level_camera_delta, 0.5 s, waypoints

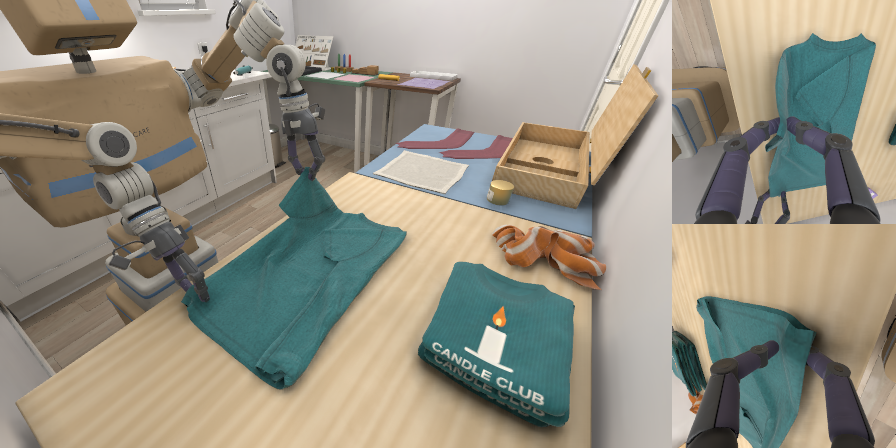R -263 441 404, 46 83 -32, -68 56 47, 8, tips 0 -14 145, 0 11 145. L -70 319 665, 12 99 -9, 81 -15 -56, 0, tips 0 9 144, 0 -6 145. Base. Camera 468, -1 57 82, 100 1 0

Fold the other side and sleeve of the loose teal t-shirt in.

R496503502504500506492t500518493i500475488 L500500500t500477486i500534477 B500500500
